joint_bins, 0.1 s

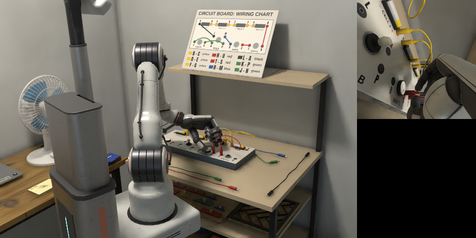R joints -50 24 116 -95 82 61, 526 190 812, 10 -71 -69, 99 -1 16, 3, tips 25 49 154, 25 85 157, 8 62 105, -14 57 94, -31 57 83. Torso joints 380. Camera -537 -967 1519, 56 75 -34, 79 -61 -5

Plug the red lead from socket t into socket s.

128 128 128 128 128 128 6 128 128 128 128 128 128 128 128 128 128 128 128 128 127 128 128
